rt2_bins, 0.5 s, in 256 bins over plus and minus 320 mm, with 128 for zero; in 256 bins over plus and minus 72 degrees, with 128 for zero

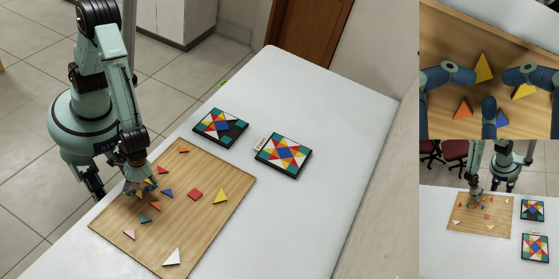R 363 -87 34, -1 0 -100, -10 100 0, 32, tips 0 -24 133, 21 12 133, -21 12 132. Base. Camera 987 -476 1036, -45 53 -72, 70 71 8

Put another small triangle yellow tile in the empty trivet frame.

0 128 126 126 128 128 134 198 128 128 128 128 128 128 128 128 128 128 128 128
